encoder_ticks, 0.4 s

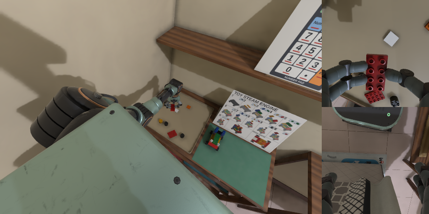R joints -29 11 64 16 -36 -23, 104 -332 687, 0 0 -100, 97 26 0, 126, tips 0 -75 146, 12 74 147, -12 74 147. L joints 25 12 58 11 -84 125, 540 344 917, -1 0 -100, 66 -76 0, 25, tips 0 23 130, 12 -19 130, -12 -19 130. Torso joints 935. Base. Head 44 56. Camera 105 48 1685, 40 39 -83, 69 -72 0
1718,2173,2777,2232,1643,1789,126,0,-75,146,12,74,147,-12,74,147,2334,2186,2713,2174,1088,3466,25,0,23,130,12,-19,130,-12,-19,130,935,0,0,2048,2547,2684

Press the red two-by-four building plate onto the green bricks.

1718,2173,2777,2233,1643,1789,126,0,-75,146,12,74,147,-12,74,147,2362,2168,2675,2156,1098,3477,10,0,15,126,12,-13,128,-12,-14,128,935,0,0,2048,2546,2684
